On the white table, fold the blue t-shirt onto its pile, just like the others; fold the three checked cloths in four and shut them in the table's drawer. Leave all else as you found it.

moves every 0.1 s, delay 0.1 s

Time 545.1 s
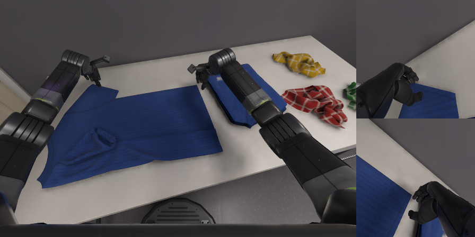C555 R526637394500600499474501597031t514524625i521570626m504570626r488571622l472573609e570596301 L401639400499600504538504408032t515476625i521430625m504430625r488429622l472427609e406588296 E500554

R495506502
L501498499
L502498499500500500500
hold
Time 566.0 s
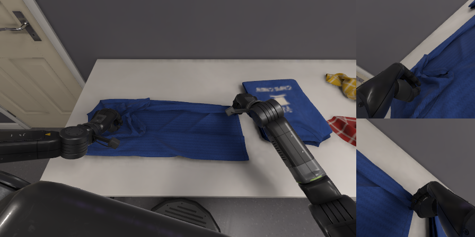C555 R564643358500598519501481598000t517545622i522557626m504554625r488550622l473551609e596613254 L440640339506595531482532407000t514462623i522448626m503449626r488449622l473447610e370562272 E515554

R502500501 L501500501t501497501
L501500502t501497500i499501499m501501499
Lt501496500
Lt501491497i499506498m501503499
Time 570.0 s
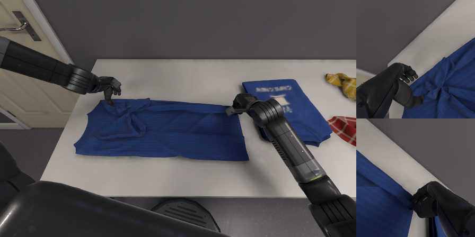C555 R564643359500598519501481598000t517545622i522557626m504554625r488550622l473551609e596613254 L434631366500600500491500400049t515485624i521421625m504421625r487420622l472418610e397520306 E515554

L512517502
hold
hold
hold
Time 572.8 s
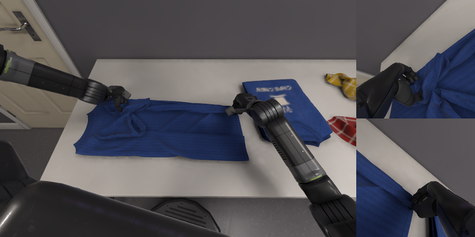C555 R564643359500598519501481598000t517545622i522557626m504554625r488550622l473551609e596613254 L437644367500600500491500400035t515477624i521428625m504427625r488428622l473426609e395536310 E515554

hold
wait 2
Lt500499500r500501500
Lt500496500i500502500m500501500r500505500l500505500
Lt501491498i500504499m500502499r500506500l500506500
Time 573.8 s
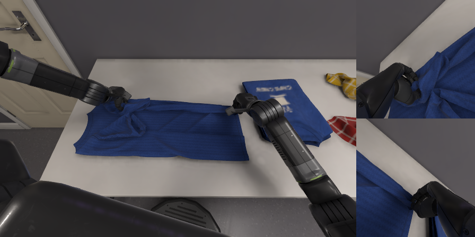C555 R564643359500598519501481598000t517545622i522557626m504554625r488550622l473551609e596613254 L437645367500600500491500400018t516466622i521434624m504431624r488433622l472431609e397535312 E515554

Lt500495499m500503500r500503500l500503500
Lt500496499i500503500m500503500
Lt500496499i500503500m500503500r500502500l500502500
Lm500503500r500502500l500502500
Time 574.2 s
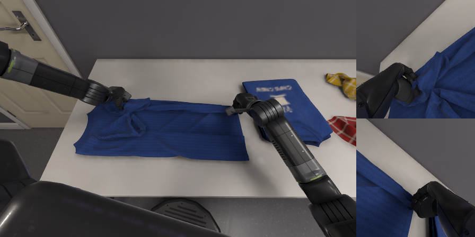C555 R564643359500598519501481598000t517545622i522557626m504554625r488550622l473551609e596613254 L437645367500600500491500400009t516461621i521438624m504435624r488437622l472435609e397535312 E515554

Lt500497500i500503500m500503500r500503500l500503500
hold
Lt500497499i499503499m500503499r500503500l500502500
Lt500496499i499503499l500502500
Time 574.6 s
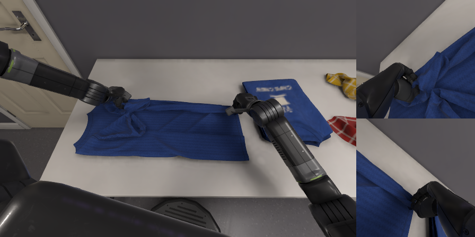C555 R564643359500598519501481598000t517545622i522557626m504554625r488550622l473551609e596613254 L437645367500600500491500400004t516458621i521441624m504438624r488440622l472438609e397535312 E515554

Lr500502500l500502500
Lm500502500
Li500504499r500501500
Lt501496499m500502500l500501500
Lm500503499r500501500
Li500504499r500501500l500501500
Lr500501500
Lt500495499i500505499l500501500
Lr500501500
Lt500495498m500503499
Lt500494498i500506499r500502500l500501500
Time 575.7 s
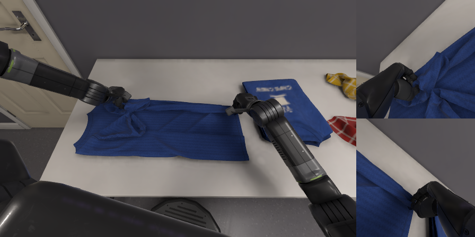C555 R564643359500598519501481598000t517545622i522557626m504554625r488550622l473551609e596613254 L437645367500600500491500400001t516457622i521442625m504441624r488444622l472442609e397535312 E515554

hold
Li500506498l500501500
Lt500493498m501503500l501502500
Lr500501500
Li499506498m500504499
Lt501492497i499507498
Lr500501500
Ll500501500
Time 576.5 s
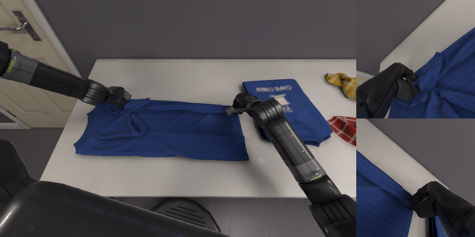C555 R564643359500598519501481598000t517545622i522557626m504554625r488550622l473551609e596613254 L437645367500600500491500400000t516457622i521442625m504442625r488446622l473445609e397535312 E515554

Lm501503499
L501494498
L501488498
L501484497m500503499
L500483497
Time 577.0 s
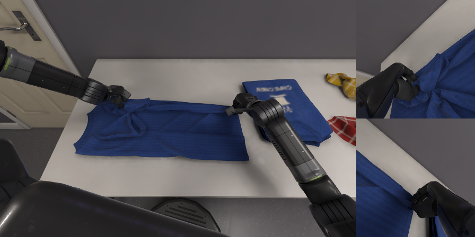C555 R564643358500598519501481598000t517545622i522557626m504554625r488550622l473551609e596613254 L438642367500600500491500400000t516457622i521442625m505443625r488447622l473445609e397534311 E515554

L500483496
L500483495i500508498
L501483494
L501483493r500501500
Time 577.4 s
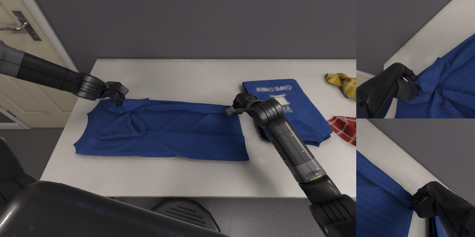C555 R564643359500598519501481598000t517545622i522557626m504554625r488550622l473551609e596613254 L437636365500600500491500400000t516458623i521443626m504443625r488447622l473445609e396529309 E515554

L501484493t500491497m500503499l500501500
L500484494
L501488495
Lt501490496i499508497m500503499r500501500
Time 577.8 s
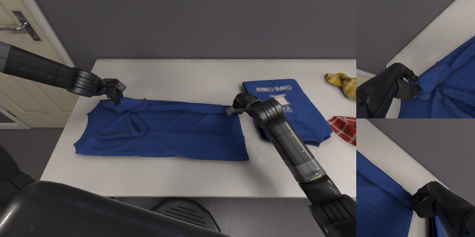C555 R564643359500598519501481598000t517545622i522557626m504554625r488550622l473551609e596613254 L437630363500600500491500400000t516458623i521443626m504444625r488448622l473446609e394524305 E515554

hold
hold
hold
hold
L500493492502501499500e492499492
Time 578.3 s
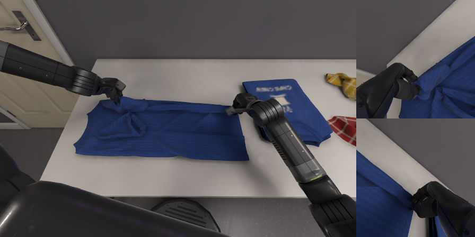C555 R564643359500598519501481598000t517545622i522557626m504554625r488550622l473551609e596613254 L437629363500600500491500400000t516458623i521443626m504444625r488449622l473446609e395523305 E515554

L500487485505503499500e484499483
L500486481506503499500e477504477
L500489480506503499500e477509477
L501494480506503499500e476514477
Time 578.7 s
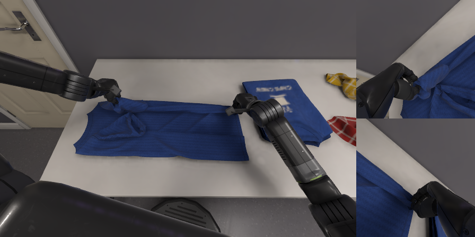C555 R564643359500598519501481598000t517545622i522557626m504554625r488550622l473551609e596613254 L437626358501600506488506401000t516458623i521443626m504444625r488449622l473446609e389523299 E515554

L501499479506504499500
L501505479505504499500
L502508479506504499500
L502510479506503499500
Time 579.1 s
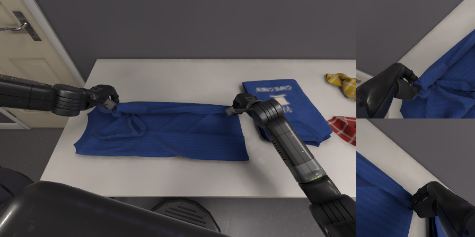C555 R564643359500598519501481598000t517545622i522557626m504554625r488550622l473551609e596613254 L437626350503599514483514403000t516458623i521443626m504444625r488449622l473446609e380531290 E515554

L501510480505503499500
L501505488504502500500
L502501495
L501500499500500500500
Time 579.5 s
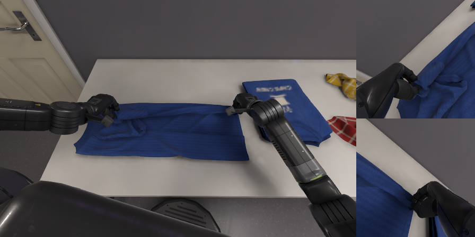C555 R564643359500598519501481598000t517545622i522557626m504554625r488550622l473551609e596613255 L438629344505598521479521405000t516458623i521443626m504444625r488449622l473446609e373541282 E515554

L501499500
hold
hold
hold
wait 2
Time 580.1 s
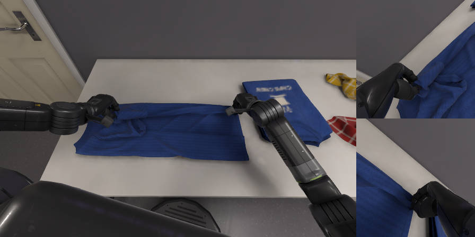C555 R564643359500598519501481598000t517545622i522557626m504554625r488550622l473551609e596613254 L438629344505598520480521404000t516458623i521443626m504444625r488449622l473446609e373541282 E515554

hold
L501506498501500500500e499510499
R501500499 L501513497502500500500e497517499
R501501499 L500517496502500499500
L500516496503500499500
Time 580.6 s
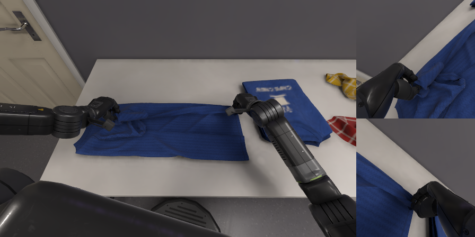C555 R564643359500598519501481598000t517545622i522557626m504554625r488550622l473551609e596613254 L438633344505597522479522405000t516458623i521443626m504444625r488449622l473446609e373545281 E515554

R502502499 L501516496
L502515497503500500500e510498521
L502509498
L502503499
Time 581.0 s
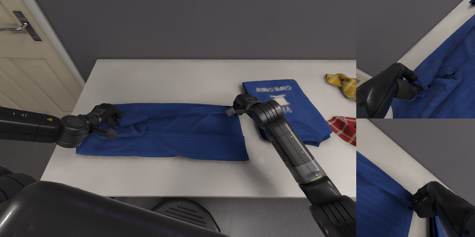C555 R564644358500598519501481598000t517545622i522557626m504554625r488550622l473551609e596613254 L438640343506597525480526406000t516458623i521443626m504444625r488449622l473446609e375547286 E515554

hold
L500499499
hold
hold
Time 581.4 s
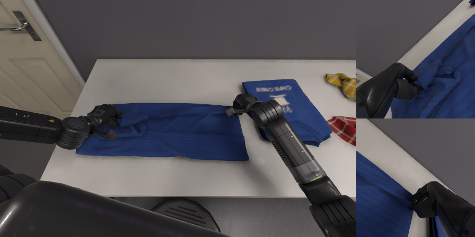C555 R564644358500598519501481598000t517545622i522557626m504554625r488550622l473551609e596613254 L438640342506596526480526406000t516458623i521443626m504444625r488449622l473446609e376546288 E515554

R501500499t501516493i498486495m500496498r500502500l500502500 L501499499t500495498i500506498m500502499r500498500l500499500e500497501
R501500498t499501500i498495498m500501500r500506500l500505500 L501499498t499503501i500501499m500498500r500493500l500495500e501497502
R501499497t498490502i499501500m500505501r500507500l500507500 L501499497t499508502i500497500m500496501e500497501
R501499497r500506500 L501499497t499508502r500493500l500494500
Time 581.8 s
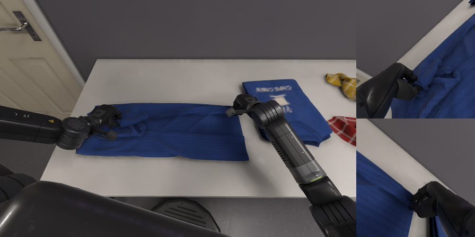C555 R564644358500598519501481598000t516544623i521558626m504555625r488554622l473555609e596614254 L438640342506596526480526406002t515460623i521443625m504443625r488445622l473444609e376546288 E515554

R501499497t499487501i500505499m500507500r500507500l500506500 L501498497t500510501i500494500m500495500r500493500l500494500
R500500497t500495501i500502500m500502500r500503500 L501498497t500504500i500498500m500498500r500497500
R501500497t500494500i500506500m500505500r500506500l500507500 L501499497t500506500i500495500m500495500r500494500l500493500
R501500496t500498500i500503500m500503500r500504500 L501499498t500501500i500498500m500498500r500498500l500496500
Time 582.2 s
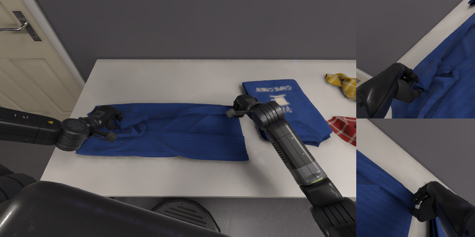C555 R564644357500598519501481598014t515532625i521561625m504561625r488561622l473562609e596614253 L438640341506597526480526406016t515469625i521438625m504438625r488438622l473437609e376546288 E515554

Rt500495500i500506500m500505500r500506500l500506500 L501499498t500506500i500494500m500494500r500494500l500493500
R501499497t500498500i500502500m500502500r500502500l500503500 L501498497t500502500i500498500m500498500r500498500l500498500
R500499497t500495500i500505500m500505500r500505500l500505500 Lt500506500i500494500m500494500r500494500l500494500
R500499497 L500499498
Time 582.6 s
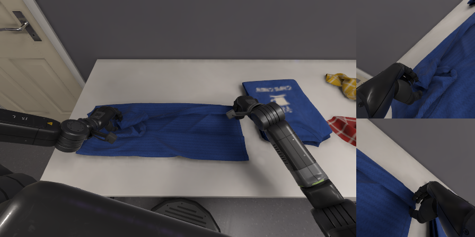C555 R564644356500598519501481598023t515528624i521566625m504566625r488566622l473568609e597614252 L438640340506596526480526406025t515473625i521433625m504433625r488433622l473431609e375546287 E515554

Lt500504500m500496500
hold
L501499499
hold
Lt500499500m500501500
R501498496499500500500t500499500i500501500m500501500r500501500l500501500 L501498497t500501500i500499500m500499500r500499500l500499500
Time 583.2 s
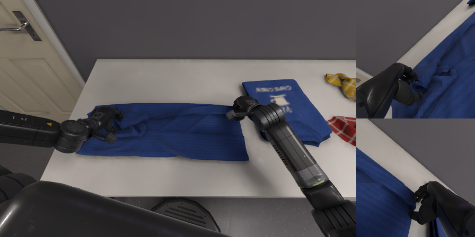C555 R564644356500598519501481598030t515525624i521569625m504569625r488570622l473571609e597614252 L438640340506596526480526406034t515477625i521429625m504429626r488429622l473426609e375547286 E515554

R501497490497500500500i499500500m500499500r500499500 L501496494t501500500i500501500m500501500r500501500l500501500
R501496485496500500500t500498500i500501500m500501500r500501500l500502500 L500494491t500503500i500498500m500498500r500498500l500498500
R501496484496500500500t501499500l500501500 L501494490t500500499i500501500m501500500r500500499l500500499
R502494485496500500500t501499500i500502500m500502500r500502500l500501500e503500497 L500493491t500503500i500497500m500497500r500497500l500497500e495500488
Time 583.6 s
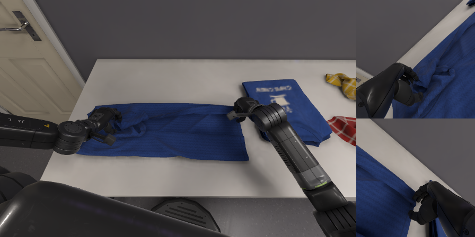C555 R564643352500599516501484599031t514524624i521570625m504569625r488570622l473573609e598614250 L438639338506597526480526406034t515478625i521429625m504429626r488428622l472426609e373548283 E515554

R503491487496500500500i500501500e507496498 L497491493e498490493
R506487489496500501500t500499500 L493487497498500500500e503471503
R510482491496500500500 L487483500496500501500
R513478493496500500500 L481479504494499501500
